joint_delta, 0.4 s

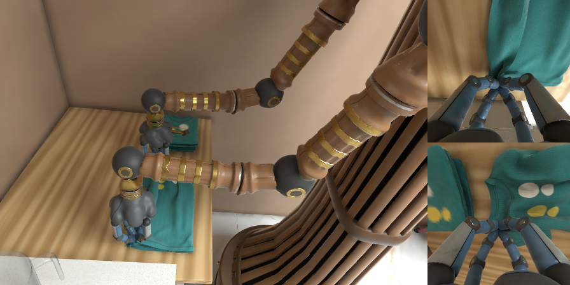R joints 2 17 -25 79 -2 -98 -27, 638 -122 59, 1 -18 -98, 66 74 -13, 4, tips 0 -13 176, 13 -2 175, -2 11 175, -14 2 176. L joints -41 14 48 86 -16 -96 48, 612 240 50, -2 9 -100, -57 -82 -6, 6, tips 0 14 175, 11 -1 175, -1 -11 175, -8 2 173. Torso joints 588. Camera 415 692 827, 1 -77 -63, -99 -10 12

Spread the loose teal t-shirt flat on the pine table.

R490517501451507535509496t500507496i490502495m502492495r512498493 L520518509455527542484494t500494497i492501495m501510494r506498497
